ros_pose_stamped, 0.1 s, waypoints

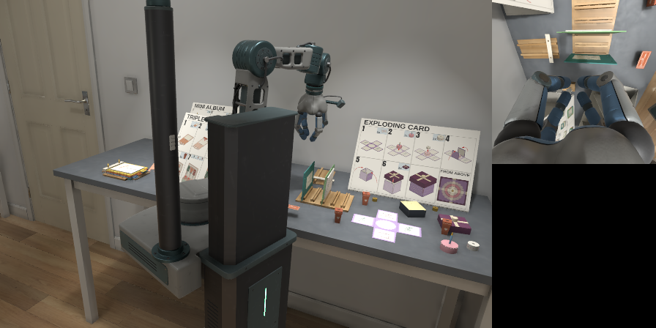R 30 -506 234, 11 -15 -98, 43 90 -9, 24, tips 0 -21 157, 22 0 158, 0 22 157, -21 0 157. Base. Camera -678 553 557, 66 -68 -33, -71 -70 3
pose: {position: {x: 0.0304, y: -0.5057, z: 0.2338}, orientation: {x: 0.214, y: 0.972, z: -0.060, w: 0.071}}
gripper: {position: 0.0236}
thumb: {thumb_x: 0.0000, thumb_y: -0.0210, thumb_z: 0.1570}
index: {index_x: 0.0219, index_y: 0.0000, index_z: 0.1577}
middle: {middle_x: 0.0000, middle_y: 0.0216, middle_z: 0.1571}
ring: {ring_x: -0.0211, ring_y: 0.0000, ring_z: 0.1572}
base: {forward: 0.0000, left: 0.0000, turn_left: 0.000}

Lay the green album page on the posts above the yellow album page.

pose: {position: {x: -0.0235, y: -0.5232, z: 0.2047}, orientation: {x: 0.217, y: 0.970, z: -0.060, w: 0.090}}
gripper: {position: 0.0233}
index: {index_x: 0.0215, index_y: 0.0000, index_z: 0.1567}
middle: {middle_x: 0.0000, middle_y: 0.0217, middle_z: 0.1570}
ring: {ring_x: -0.0206, ring_y: 0.0000, ring_z: 0.1569}
